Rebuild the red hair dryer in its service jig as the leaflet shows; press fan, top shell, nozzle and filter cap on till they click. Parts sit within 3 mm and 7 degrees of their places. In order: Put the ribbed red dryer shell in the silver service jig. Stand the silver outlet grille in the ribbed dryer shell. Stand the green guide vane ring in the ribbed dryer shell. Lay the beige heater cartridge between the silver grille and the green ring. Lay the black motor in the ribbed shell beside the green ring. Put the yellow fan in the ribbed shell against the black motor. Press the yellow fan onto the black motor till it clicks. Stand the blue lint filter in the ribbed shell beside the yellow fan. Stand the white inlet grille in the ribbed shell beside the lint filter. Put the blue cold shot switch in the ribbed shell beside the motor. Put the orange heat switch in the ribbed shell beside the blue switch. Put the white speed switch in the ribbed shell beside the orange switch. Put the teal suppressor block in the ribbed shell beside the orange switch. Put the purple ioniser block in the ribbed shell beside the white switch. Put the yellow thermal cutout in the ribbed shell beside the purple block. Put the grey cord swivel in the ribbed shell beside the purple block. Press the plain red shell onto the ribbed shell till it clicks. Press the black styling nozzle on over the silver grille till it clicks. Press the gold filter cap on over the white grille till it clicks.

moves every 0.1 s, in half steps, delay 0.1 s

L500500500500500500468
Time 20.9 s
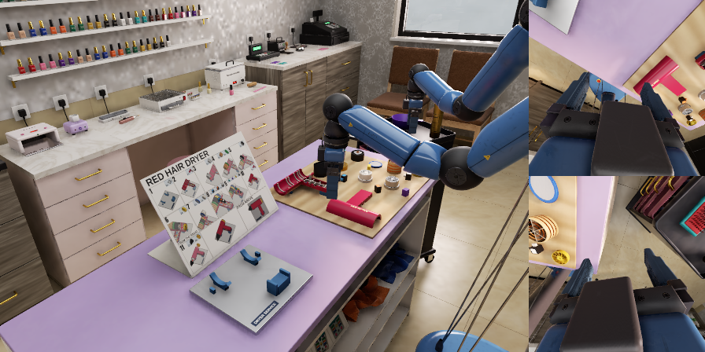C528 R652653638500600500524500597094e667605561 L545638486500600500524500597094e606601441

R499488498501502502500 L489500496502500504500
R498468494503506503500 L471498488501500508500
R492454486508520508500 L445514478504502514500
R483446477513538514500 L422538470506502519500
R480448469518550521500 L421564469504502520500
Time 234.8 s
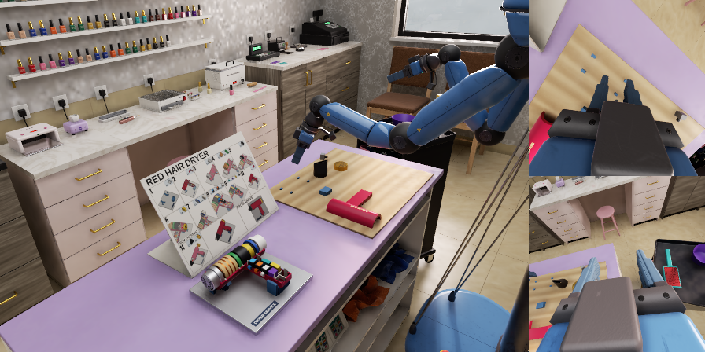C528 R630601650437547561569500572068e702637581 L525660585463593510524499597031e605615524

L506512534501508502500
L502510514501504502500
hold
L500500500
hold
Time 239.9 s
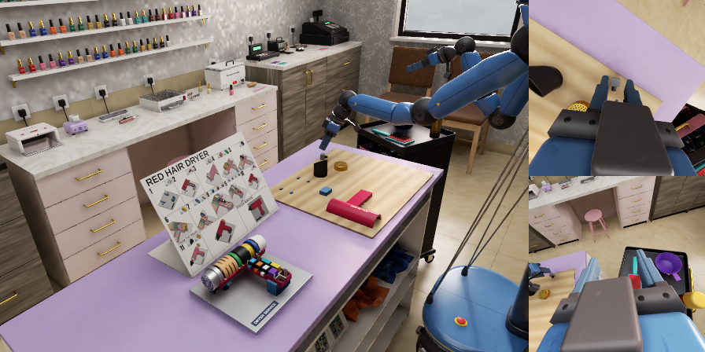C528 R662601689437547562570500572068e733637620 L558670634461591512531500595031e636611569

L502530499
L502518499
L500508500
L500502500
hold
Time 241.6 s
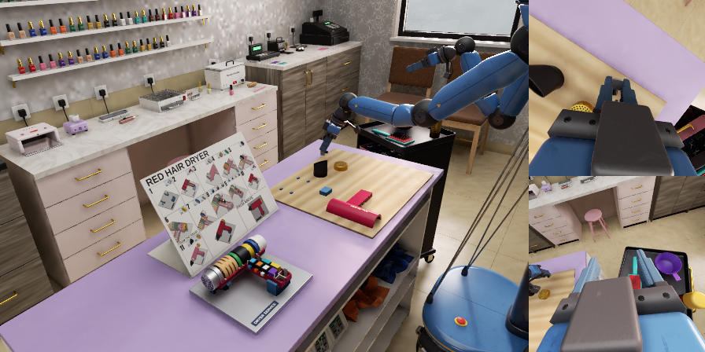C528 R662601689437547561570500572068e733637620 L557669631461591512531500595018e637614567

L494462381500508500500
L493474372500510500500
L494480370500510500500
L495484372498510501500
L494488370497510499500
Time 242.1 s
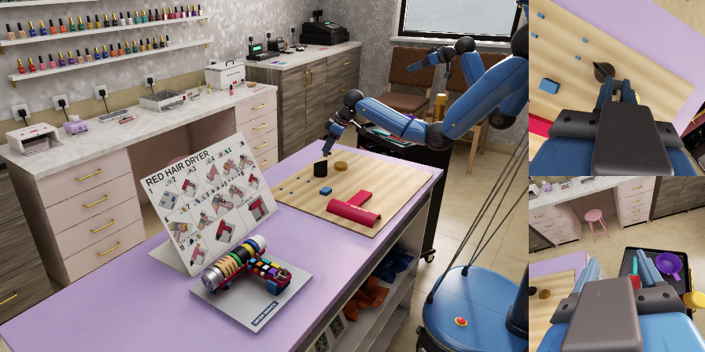C528 R662601689437547561570500572068e733637620 L556659599462591516539500592018e642627547

L494490370499510498500
L494492370500510500500
L493496368500508500500
L494498370500508500500
L494500370498510501500
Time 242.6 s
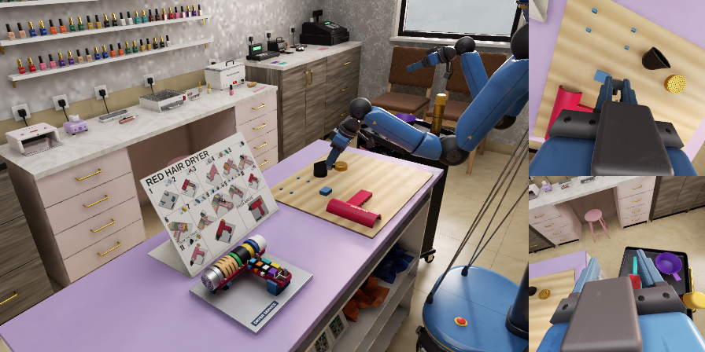C528 R662601689437547561570500572068e733637620 L555656564464591520548499588018e647632531

L494500370498510501500
L495504372499510498500
L495506372499510498500
L495510372498508501500
L496514373498508501500
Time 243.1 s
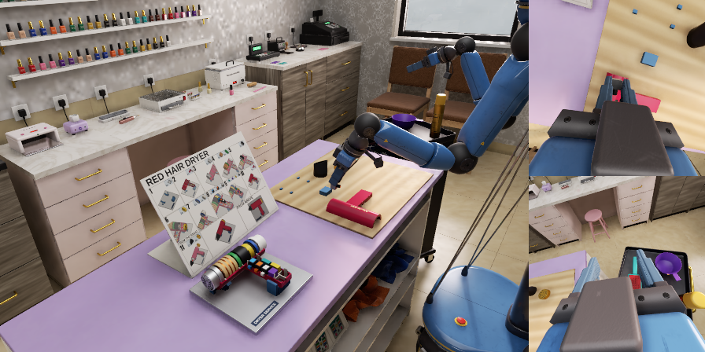C528 R662601689437547561570500572068e733637620 L553657528467591523556499583018e647633519

L494518381500508500500
L495522391500508500500
L497526416498506501500
L499526446498504501500
L501522471
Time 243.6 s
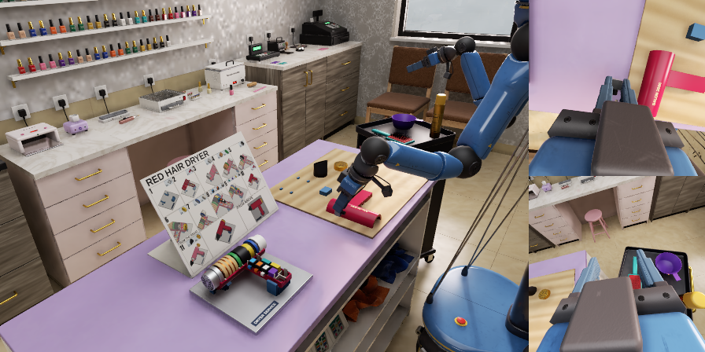C528 R662601689437547561570500572068e733637620 L552663498468591526562499578018e643630508

L500514489
hold
hold
hold
hold
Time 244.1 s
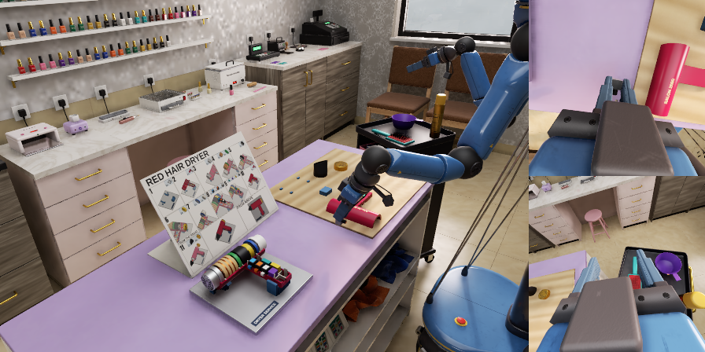C528 R662601689437547561570500572068e733637620 L552666494468591526563500578018e643630507

R500494500 L502494499
R500482500e500482500 L502482499e500482500
R500466500e502464499 L500466500e500464500
R502458499e502456499 L500458500e497456499
R502462499e503460497 L502462499e500458500
R502472499e503470497 L500472500e500470500
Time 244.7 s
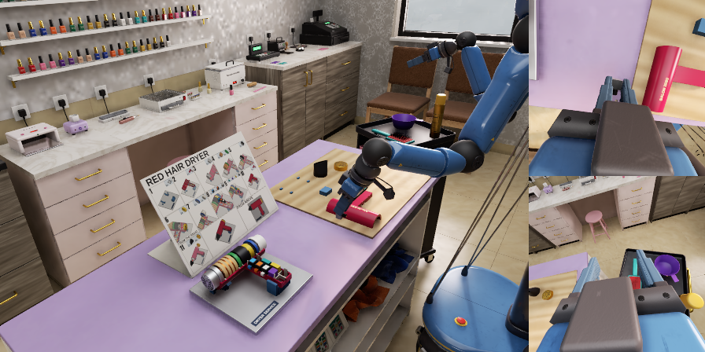C528 R662594689437547561570500572068e733631620 L552660494468591526563500578018e643624507

L500488500
hold
hold
hold
hold
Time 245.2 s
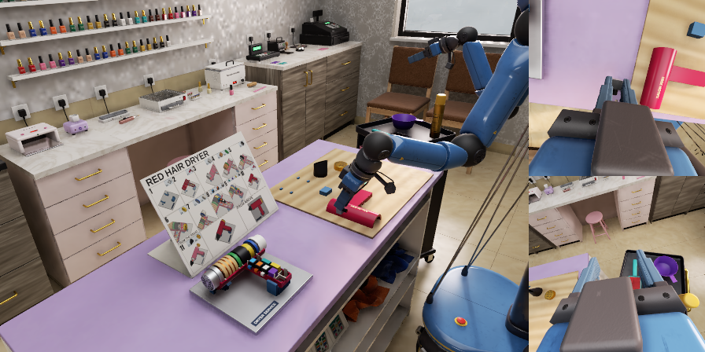C528 R662591689437547561570500572068e733627620 L552656494468591526563500578018e643620507

hold
B500505500
B500513500
B500522500
B500530500
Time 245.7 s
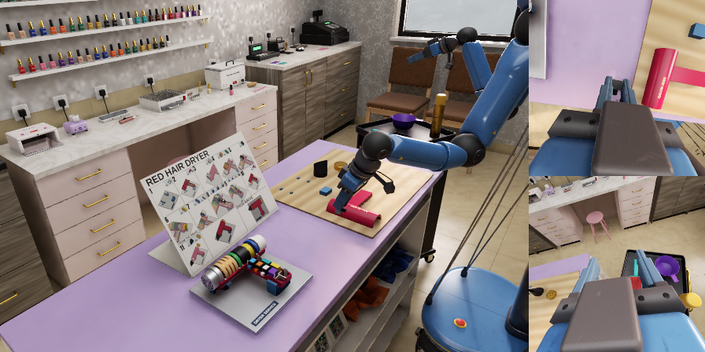C528 R661591687437547561570500572068e732627618 L550655492468591525563501578018e642620505

B500537500
B499542500
B499546500
B500550499
B500553499
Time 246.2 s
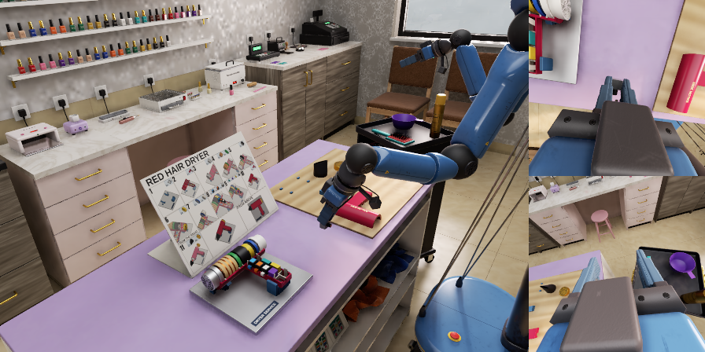C528 R646591669437547561570500572068e719627602 L536656474468591526563500578018e629620488

B500554500
B500553500
B500551500
B499549500
B499545500
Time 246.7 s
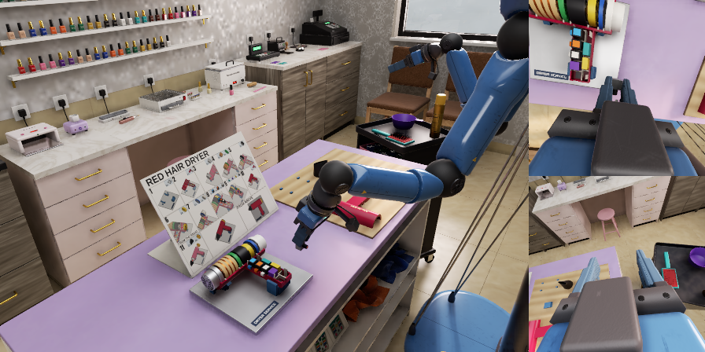C528 R627591646437547562570500572068e701627579 L517657451469591526563500578018e610620466

B499539500
B500532500
B500525500
B500518500
B500509500
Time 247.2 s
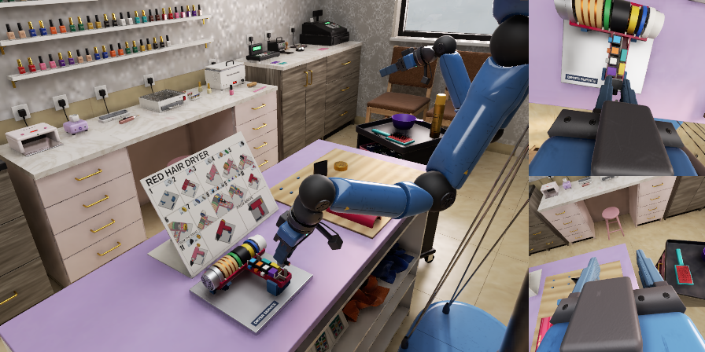C528 R616591631437547562570500572068e688627563 L506657436469591526563500578018e598620450

hold
hold
L505502507
L502512506
L499518503
